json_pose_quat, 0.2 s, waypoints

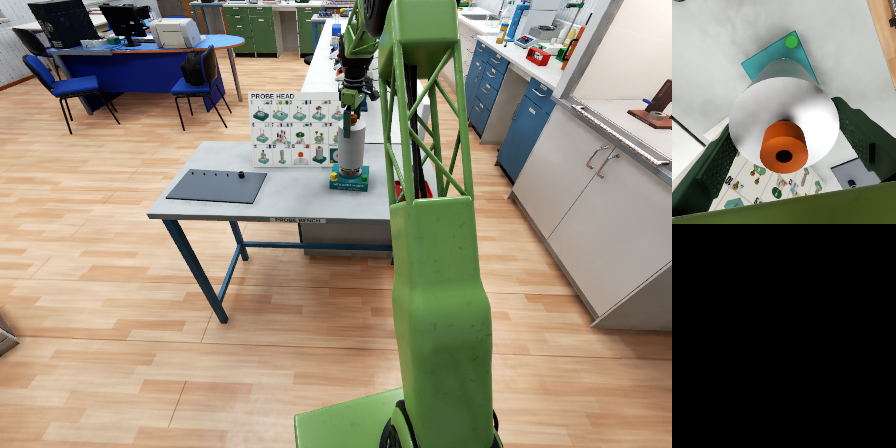R 951 -95 230, 0 0 -100, -83 56 0, 96. Base. Camera 21 176 679, 71 -16 -69, -22 -97 0
{"arm": {"position": [0.951, -0.095, 0.230], "rotation": [0.001, -0.470, 0.883, 0.000], "gripper": 0.096}, "base": [0.000, 0.000, 0.000]}

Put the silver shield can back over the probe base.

{"arm": {"position": [0.951, -0.095, 0.225], "gripper": 0.092}}
